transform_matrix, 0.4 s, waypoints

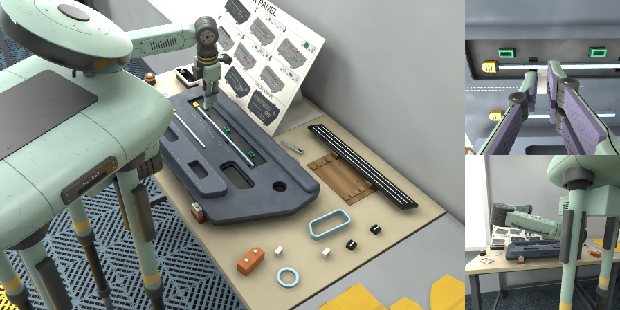R 631 99 942, 0 -1 -100, -34 -94 1, 11. Base. Camera -319 -746 1903, 57 45 -69, 62 -78 0
matrix: 0.941 -0.338 -0.004 0.631 -0.338 -0.941 -0.008 0.099 -0.002 0.009 -1.000 0.942; gripper: 0.011
base: 0.000 0.000 0.000

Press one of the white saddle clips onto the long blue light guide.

matrix: 0.945 -0.327 0.001 0.632 -0.327 -0.945 0.001 0.113 0.001 -0.001 -1.000 0.904; gripper: 0.000
